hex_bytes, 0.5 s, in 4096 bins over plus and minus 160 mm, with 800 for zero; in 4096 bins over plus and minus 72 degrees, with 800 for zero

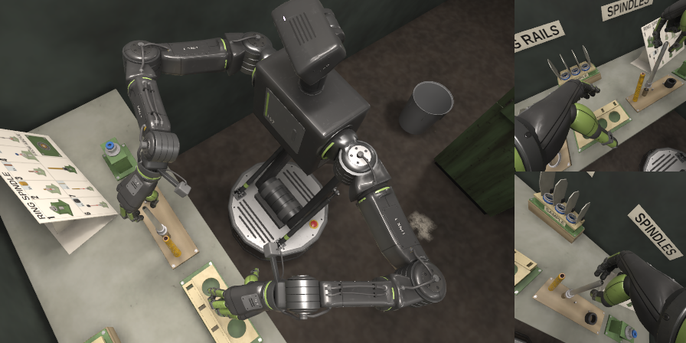R -246 903 290, 0 100 0, -76 0 -65, 27, tips 15 26 125, 24 68 126, 6 68 125, -10 41 66, -21 39 59. L -14 915 112, -19 90 39, 90 0 44, 96, tips 15 12 123, 21 -106 124, 4 -106 125, -13 -107 122, -28 -104 102. Base. Camera 2005, 4 91 41, 100 -5 0

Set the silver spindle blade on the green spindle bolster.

7FC7FB87A800800800CD18038518008007AE8007FF7BB7FF800800800800800800800800800800800800000800800800800800800800800800800800800800800800800800800
